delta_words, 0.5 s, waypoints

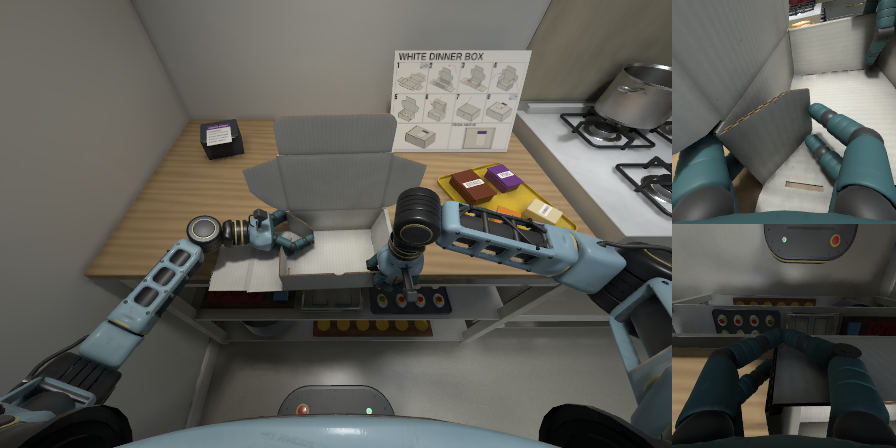R 121 505 236, 0 100 0, -100 0 -3, 0, tips 18 -6 127, 19 5 127, -19 24 131, -19 -15 129. L -79 497 369, 92 28 27, 22 21 -95, 46, tips 19 31 131, 19 -31 131, -19 -31 131, -19 31 131. Base. Head 0 52. Camera 1372, 0 79 61, 100 0 0

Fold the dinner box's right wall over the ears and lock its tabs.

R right 4 up 9 tipaway 0t500495501i500505501m500493499r500501500 L down 5 tipleft 1 close 2t500500499i500503499m500500501r500505501 B500500500
